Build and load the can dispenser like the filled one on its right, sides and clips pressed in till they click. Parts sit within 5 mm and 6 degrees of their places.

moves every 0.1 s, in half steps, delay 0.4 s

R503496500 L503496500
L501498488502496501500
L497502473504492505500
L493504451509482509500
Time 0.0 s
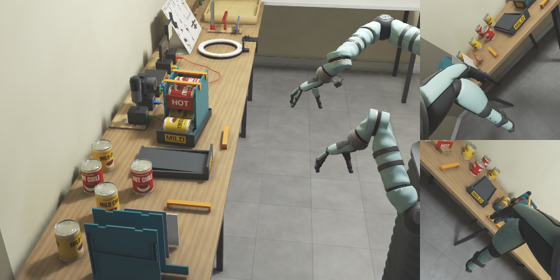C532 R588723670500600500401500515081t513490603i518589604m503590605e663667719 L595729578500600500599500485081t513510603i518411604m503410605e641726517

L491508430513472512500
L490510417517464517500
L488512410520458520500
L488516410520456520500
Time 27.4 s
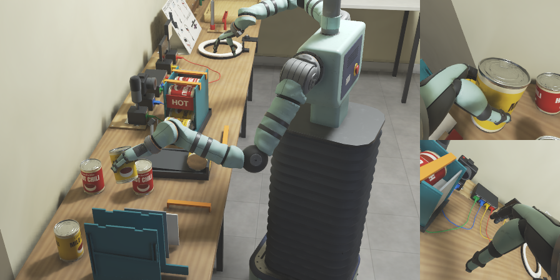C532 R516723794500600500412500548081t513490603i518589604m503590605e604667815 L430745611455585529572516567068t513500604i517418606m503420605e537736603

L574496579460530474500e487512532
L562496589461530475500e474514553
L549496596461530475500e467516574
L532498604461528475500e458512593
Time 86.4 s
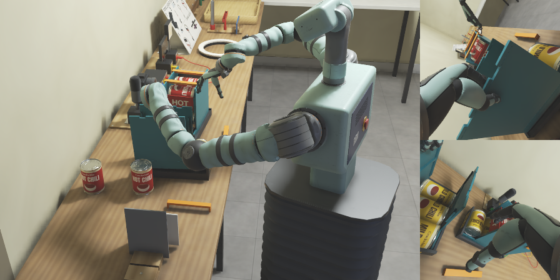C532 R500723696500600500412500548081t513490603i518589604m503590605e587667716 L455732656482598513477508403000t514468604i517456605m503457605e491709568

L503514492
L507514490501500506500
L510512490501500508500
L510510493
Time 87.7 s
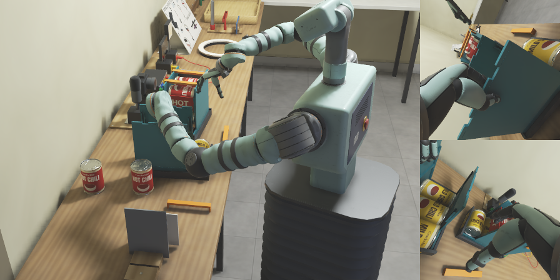C532 R500723696500600500412500548081t513490603i518589604m503590605e587667716 L457739656477596513477508403000t514468604i517456605m503457605e494714566

L501514496
L500518497
L500522497
L500526497t507461472
L500528497
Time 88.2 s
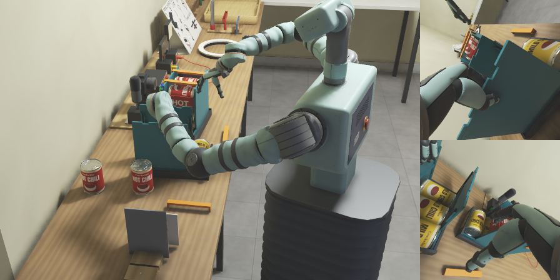C532 R500723695500600500412500548081t513490603i518589604m503590605e587667716 L457739656477596514477508403000t513468604i517456605m503457605e494714566

L500534497
L500538497
L499498502498500499500
L498498499
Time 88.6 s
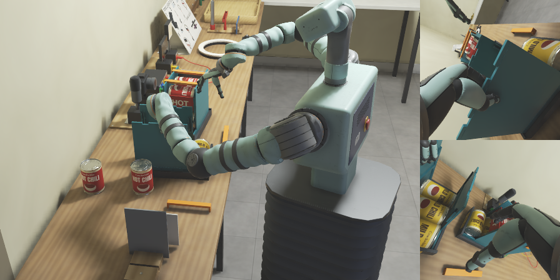C532 R500723695500600500412500548081t513490603i518589604m503590605e587667716 L457740656476596514477509403000t513468603i517456605m503457605e494714566

hold
hold
hold
L501502498
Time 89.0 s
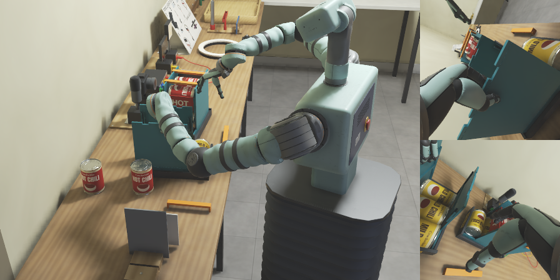C532 R500723695500600500412500548081t513490603i518589604m503590605e587668716 L457739656476596514477508403000t514468603i517456605m503457605e494714566

L501496498
hold
R501498498
hold
L502496497
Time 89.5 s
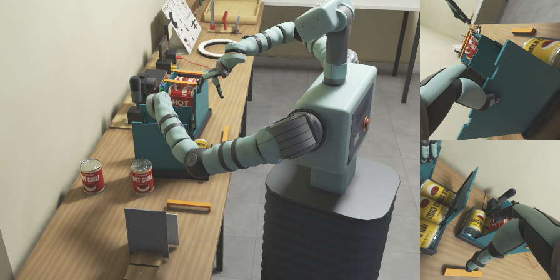C532 R500723695500600500412500548081t513490603i518589604m503590605e587667716 L457739656477596514477508403000t514468603i517456605m503457605e494714566

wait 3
Lt504462476i498525485m502514492
Lt501481492i499512494m501506496
Lt500501500i500499500m500500499
Lm500499500
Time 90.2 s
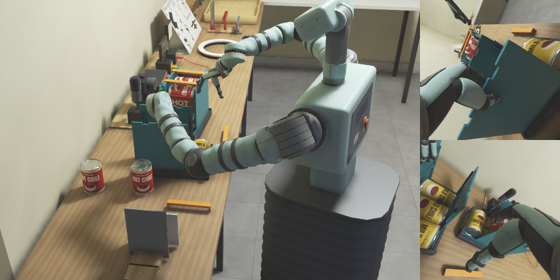C532 R500723696500600500412500548081t513490603i518589604m503590605e587667716 L457739656477596514476508403000t514468603i517456605m503457605e494714566

Lt500501500i501499500m500499500
Lt500501500i500499500m500498500
Lt500503500i500497500m500496500
Lt500509500i500489500m500488500
Lt499509500i500490500
Lt499505500i500493500m501492500
hold
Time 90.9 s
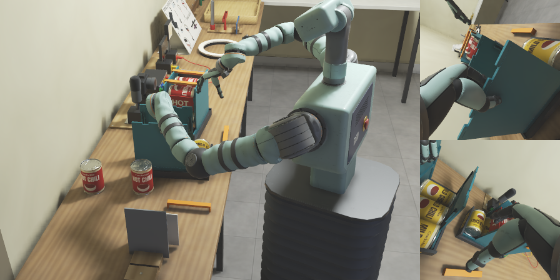C532 R500723696500600500412500548081t513490603i518589604m503590605e587667716 L457739656477596514477508403004t514471604i518453605m503455605e494714566

hold
hold
L501486498
L501468498
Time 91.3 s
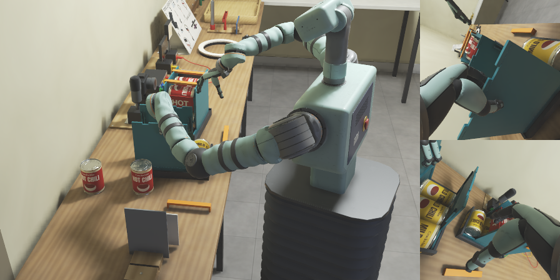C532 R500723696500600500412500548081t513490603i518589604m503590605e587667716 L457739656477596514477508403022t513479604i518444605m503444605e494714566

L502448497
L503430495t500501501i500499500
L512432479500502503500
L525448459501502508500
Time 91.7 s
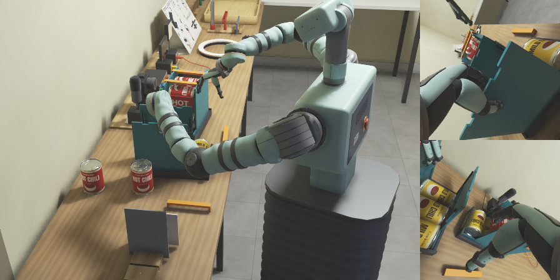C532 R500723696500600500412500548081t513490603i518589604m503590605e587667716 L457737656477596514477508403023t513478604i518443605m504443605e493714566

L534474438506506516500
L545502424511510525500
L546522422514512529500
L543530425514514529500e538568416
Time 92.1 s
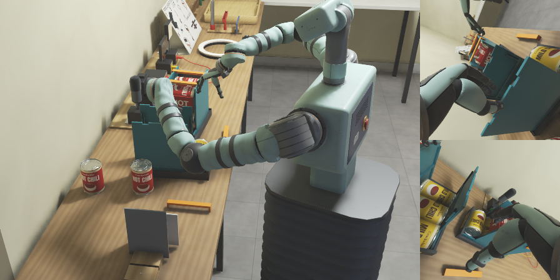C532 R500723696500600500412500548081t513490603i518589604m503590605e587667716 L459724653475596514476508403024t513479605i518443605m504443605e490709564

L542532431514514529500e549566422
L540534437512512531500
L539534439512512531500
L538534436512512531500
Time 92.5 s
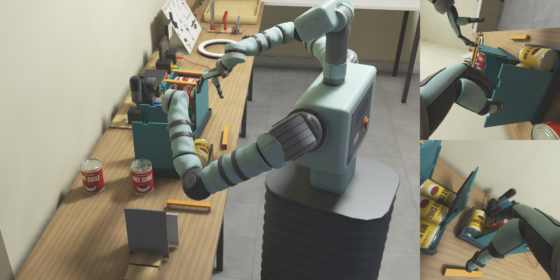C532 R500723695500600500412500548081t513490603i518589604m503590605e587667716 L467725638458587525467510406024t513479605i518443605m504443605e492719547

L539536435512512531500
L540536433514512529500e583530412
L539534435512512528500e582518416
L535530441510510524500
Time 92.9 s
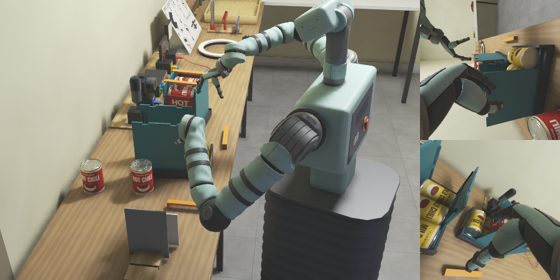C532 R500723696500600500412500548081t513490603i518589604m503590605e587667716 L475732625442572537456511411024t513479605i518443605m504443605e504733529

L527524455507506517500
L520518468505504511500
L511510481503502507500
hold
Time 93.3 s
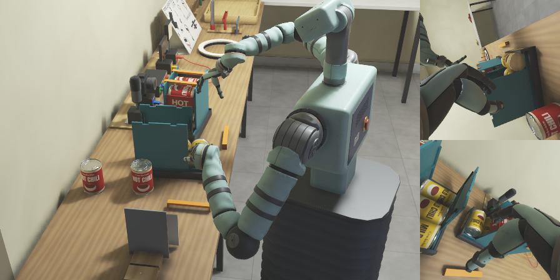C532 R500723695500600500412500548081t513490603i518589604m503590605e587667716 L483740611432554549446508416024t513479605i518443605m504443605e522739509

hold
hold
hold
hold
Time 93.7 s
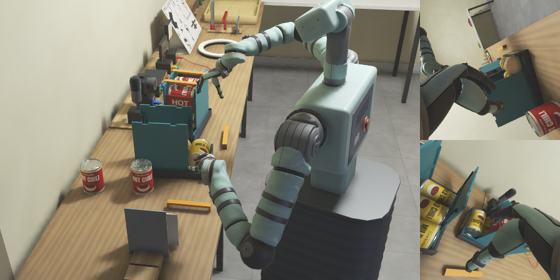C532 R500723695500600500412500548081t513490603i518589604m503590605e587668716 L487743605429547553443506418024t513479605i518443605m504443605e531738499

L502498501
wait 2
L503498500
B500502506
B501505520
B502509536
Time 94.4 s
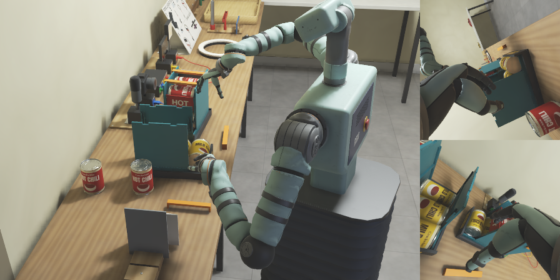C532 R500723695500600500412500548081t513490603i518589604m503590605e587667716 L487743605429547552443506418024t513479605i518443605m504443605e531738499

B503513550
B503516560
B503517564
B503516562
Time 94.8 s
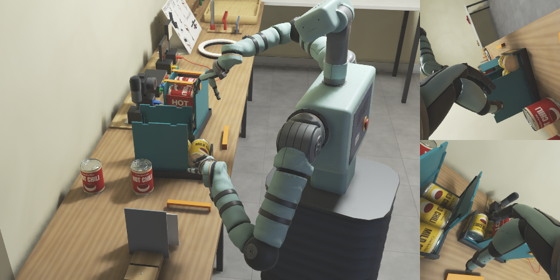C532 R495723691500600500410500544081t513490603i518589604m503590605e583667715 L486743601427547549447506416024t513479605i518443605m504443605e533738497

B502514555
B502511543
B501507527
hold
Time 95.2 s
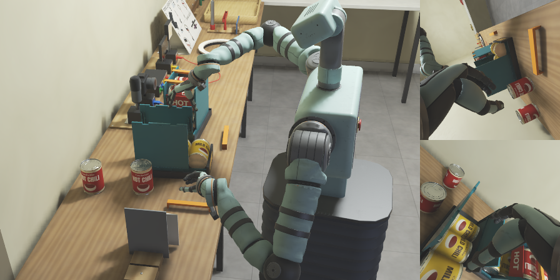C532 R472723665501600500404500527081t513490603i518589604m503590605e557667707 L480743575419547535463506407024t513479605i518443605m504443605e545738482

hold
hold
hold
hold
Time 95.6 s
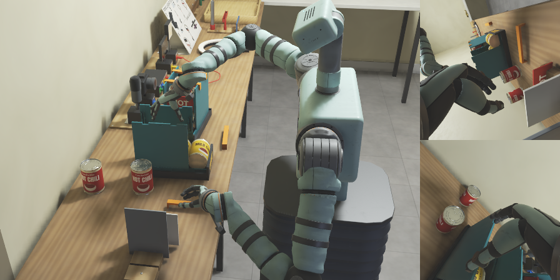C532 R462723647500600500401500516081t513490603i518589604m503590605e538667697 L480743558416547526474506404024t513479605i518443605m504443605e557738473

hold
L512514494
L522534493
L523558495
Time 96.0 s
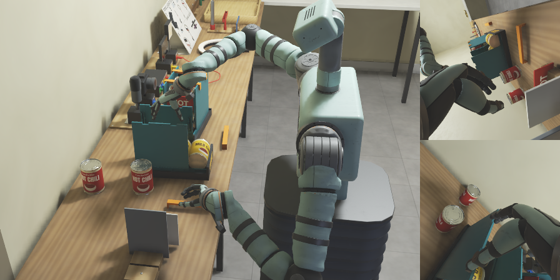C532 R463723649500600500401500516081t513490603i518589604m503590605e538667697 L480743560416547526474506404024t513479605i518443605m504443605e557738473

L517576493
L502574494e512502501
L487564498e491504506
L482546502502498501500e480500503
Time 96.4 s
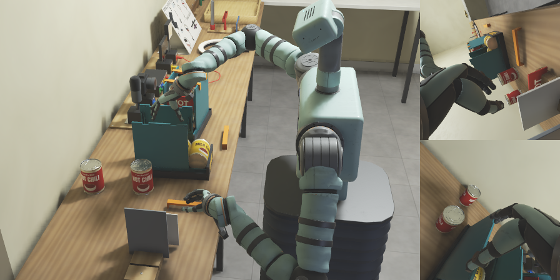C532 R462723648500600500401500516081t513490603i518589604m503590605e538667697 L483749558416547526474506404024t513479605i518443605m504443605e560738473

L486530502e482498502
L494514501e489500502
hold
hold
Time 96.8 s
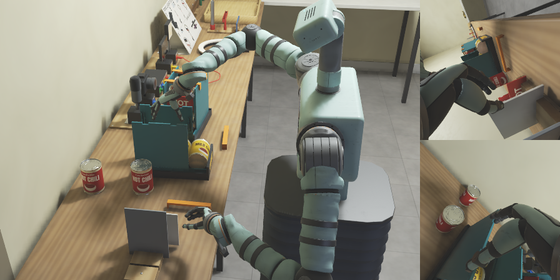C532 R463723648500600500401500516081t513490603i518589604m503590605e538668697 L482765558415547526474506404024t513479605i518443605m504443605e563738472

hold
L489502502498500499500
L476508503
L469514505
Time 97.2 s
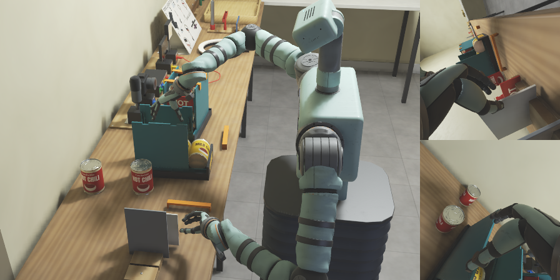C532 R462723648500600500401500516081t513490603i518589604m503590605e538668697 L480768558415546526474507404024t513479605i518443605m504443605e560738473

L468516504499502502500
L473512503
L483506503
L494502501
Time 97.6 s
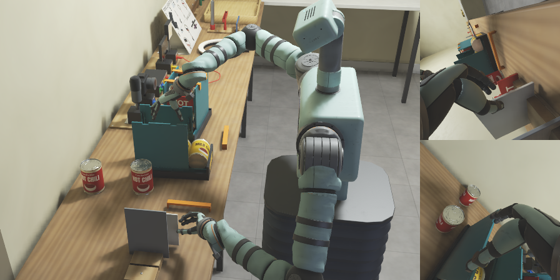C532 R462723648500600500401500516081t513490603i518589604m503590605e538668697 L477770558415547525474506404024t513479605i518443605m504443605e557738473

hold
hold
Lt500495500i500503500m500503500
Lt500493500i500505500m500505500
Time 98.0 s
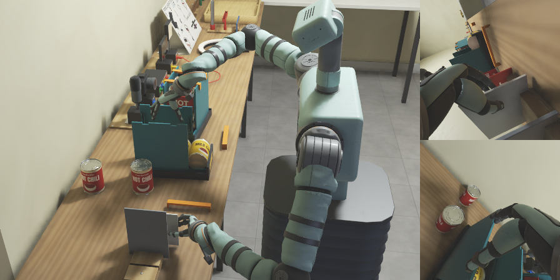C532 R462723648500600500401500516081t513490603i518589604m503590605e538667697 L471772559415546526474506404024t513479605i518443605m504443605e550736473

Lm500505500
Lt500494500i500505500m500506500
Lt500494500i500505500m500506500
Lt500494500i500505500m500506500
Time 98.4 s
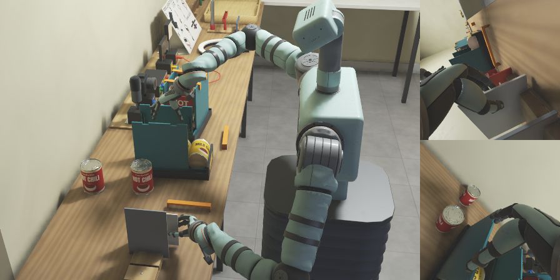C532 R463723648500600500401500516081t513490603i518589604m503590605e538667697 L471773559415546526474505404021t513478605i518444605m504444605e549736473

Lt500494500i500505500m500506500
Lt500494500i500506500m500506500
Lt500499499i500506500m500501499
Lt501489496i500506498m500504498
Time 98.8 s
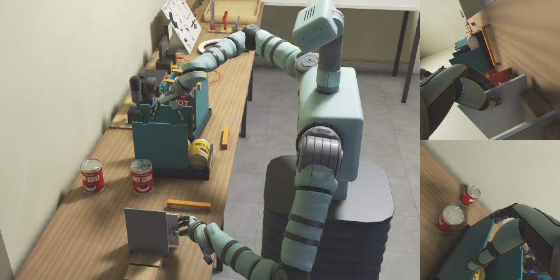C532 R462723648500600500401500516081t513490603i518589604m503590605e538667697 L471773559415546526474506404007t513470605i518450605m504451606e549736473

Lt503471486i499516492m500510494
Lt506458473i498524484m501515491
L502494501t508456468i498528481m501517490
L502478501
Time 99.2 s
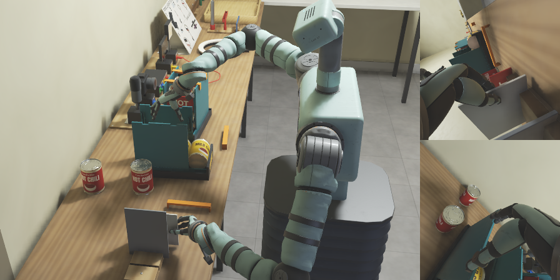C532 R462723648500600500401500516081t513490603i518589604m503590605e538667697 L471772559415546526474506404002t513469606i518454606m504454606e549736473

L503464500m502517490
L503464500t507458469
L502470501
L502480501e507506507
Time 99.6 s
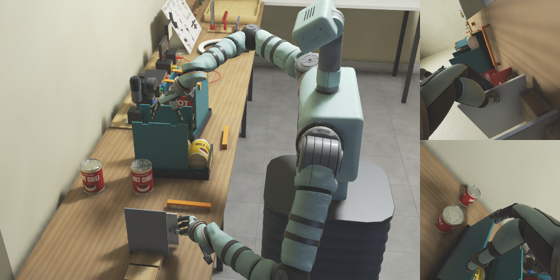C532 R462723648500600500401500516081t513490603i518589604m503590605e538668697 L471772559415546526474506404000t513465605i517455605m503454606e549736474

Le505506506
hold
hold
L503476500497500500500
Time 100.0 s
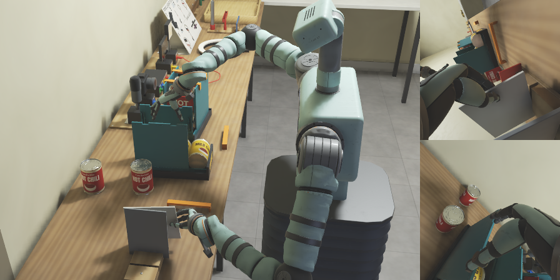C532 R462723648500600500401500516081t513490603i518589604m503590605e538667697 L471765559415547526474505404000t513465604i518455605m503454606e551737473

L503456500494500498500
L502434501490500497500
L502416501485500497500
L502406501482500497500e454484502
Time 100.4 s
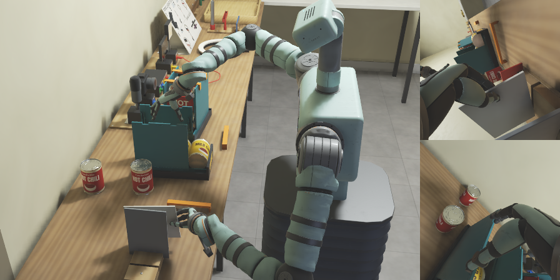C532 R462723648500600500401500516081t513490603i518589604m503590605e538667697 L471764559415547526474505404000t513465604i518455605m503454606e551737474

L500400500480500498500e434472500
L500398500478500497500e416456497
L500400503478502497500e405440499
L500400503476502495500e400424500
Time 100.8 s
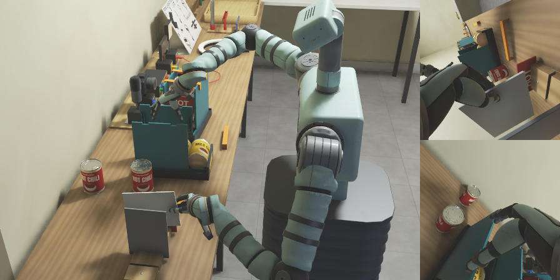C532 R463723648500600500401500516081t513490603i518589604m503590605e538667697 L471749559417551521473497404000t513465604i518455605m503454606e549737474

L502400501476500495500e399408504
L503400500476500495500e408396505
L502400494477502494500e419386506
L501402481477502494500e441384500
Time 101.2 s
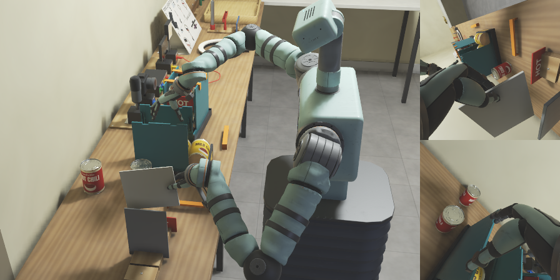C532 R462723648500600500401500516081t513490603i518589604m503590605e538667697 L471728559418556513473481406000t513465604i518455605m503454606e532727474

L502410467477502494500t506458470m501517489e465390490
L501426444479502495500e497408473
L501448427481500496500e522432459
L500474424483500496500e535460454
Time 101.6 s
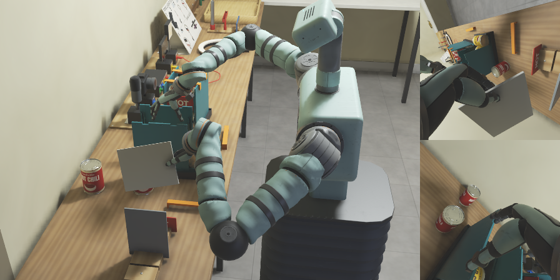C532 R462723648500600500401500516081t513490603i518589604m503590605e538667697 L471706558421561502471466411000t513465604i518455605m503454606e512705474

L500494431486500495500e537478462
L500500448490500497500e530488472
L500502466e523496482
L502502484e511502491
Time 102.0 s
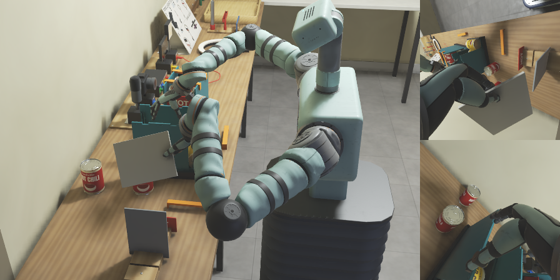C532 R462723648500600500401500516081t513490603i518589604m503590605e538667697 L471693545423563493470453417000t513465604i518455605m504454606e510685468

L502498497498500499500
hold
hold
hold
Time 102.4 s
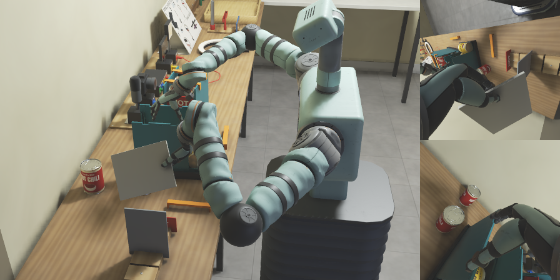C532 R462723648500600500401500516081t513490603i518589604m503590605e538667697 L471693534424564489468449420000t513465604i518455605m504454606e517682461

B501496499
B502488496
B502480493
B503472490
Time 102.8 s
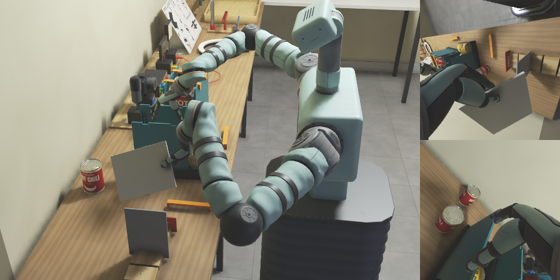C532 R462723648500600500401500516081t513490603i518589604m503590605e538668697 L471694535424564489468449421000t513465604i518455605m504454606e517681461

B505464487
L504494508499500502500 B506457484
L502496504 B506451482
B506446480
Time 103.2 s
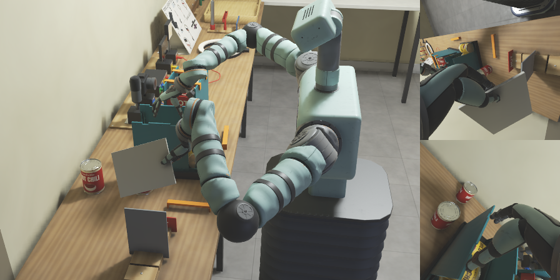C532 R464723655500600501402500518081t513490603i518589604m503590605e540668702 L470694541424565490467449421000t513465604i518455605m504454606e516681467

B507441479
B507437477
B507435476
B508433475
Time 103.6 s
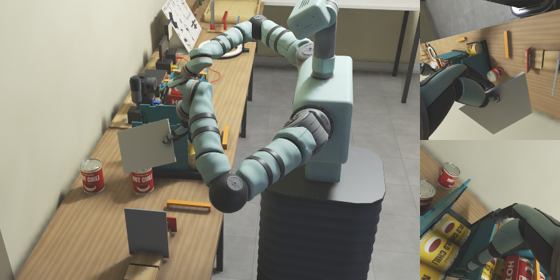C532 R469723683500600500403500523081t513490603i518589604m503590605e547668723 L469694568424564494463449423000t513465604i518455605m504454606e512681489

B508431475
B508431475
B508433476
B508435477
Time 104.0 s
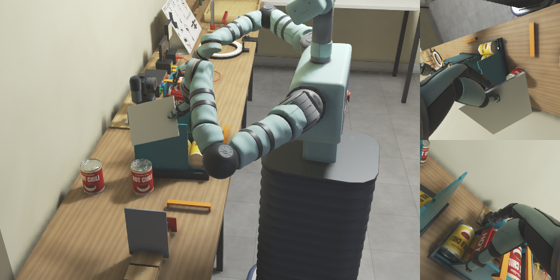C532 R479723719500600500404500530081t513490603i518589604m503590605e559668753 L471694605423564500457448426000t513465604i518455605m504454606e508681521

B507438478
B507442479
B507447480
B506453482
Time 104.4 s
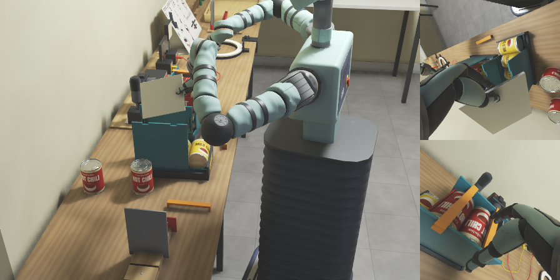C532 R492723758500600500407500537081t513490603i518589604m503590605e574668785 L476693645424564505452448429000t513465604i518455605m504454606e506681558

B505460485
B504467488
B503474491
B502482494
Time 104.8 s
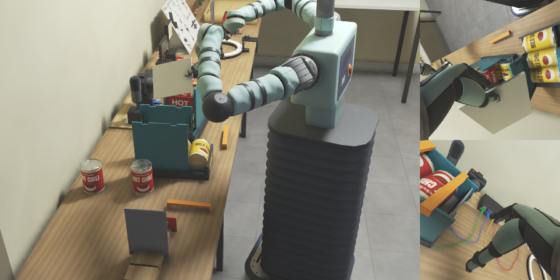C532 R505723789500600500410500543081t513490603i518589604m503590605e589667812 L482693677424564510447448433000t513465604i518455605m504454606e506681589

B501490497
hold
hold
hold
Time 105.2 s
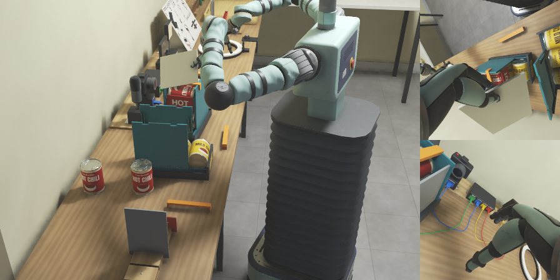C532 R513723805500600500411500546081t513490603i518589604m503590605e599667827 L486693694424564513445448434000t513465604i518455605m504454606e507681608

hold
hold
hold
L500506490490500503500
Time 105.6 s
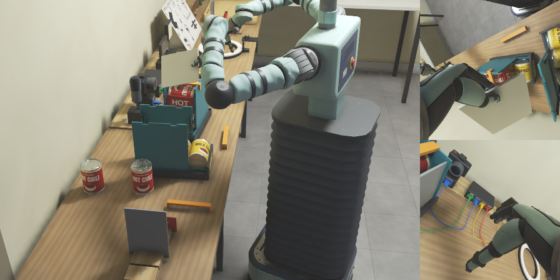C532 R513723806500600500411500546081t513490603i518589604m503590605e601667829 L486694695424564513445448434000t513465604i518455605m504454606e508681611

L493520473479500505500
L489530457468500507500
L486536451457500509500
L486542448449498510500
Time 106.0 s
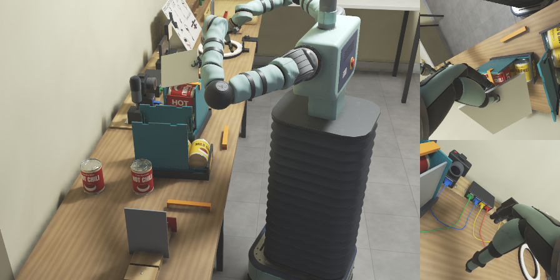C532 R514723806500600500411500546081t513490603i518589604m503590605e601668829 L486694695424564512445448435000t513465604i518455605m504454606e508681611

L484544447447498512500
L486540451453500511500
L489534457460498508500
L493524465471498506500
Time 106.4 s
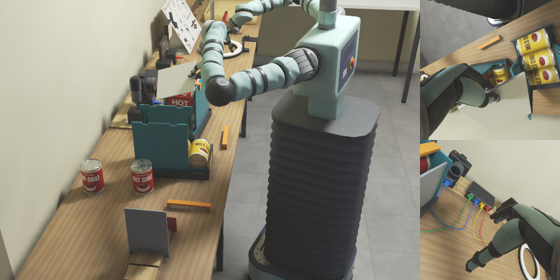C532 R513723806500600500411500546081t513490603i518589604m503590605e601668829 L483702685421561495448429452000t513465604i518455605m504454606e508678610

L496516475482500504500
L499508487492500501500
hold
hold
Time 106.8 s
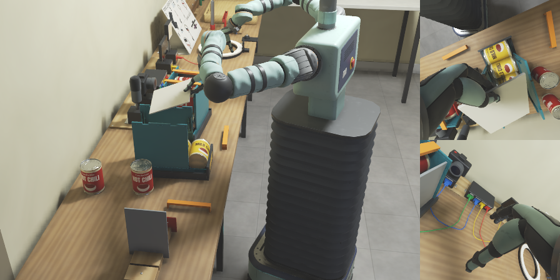C532 R513723806500600500411500546081t513490603i518589604m503590605e601668829 L479711674417551475454414479000t513465604i518455605m504454606e507675611

hold
hold
L502498501498496503500
L500502503495492507500
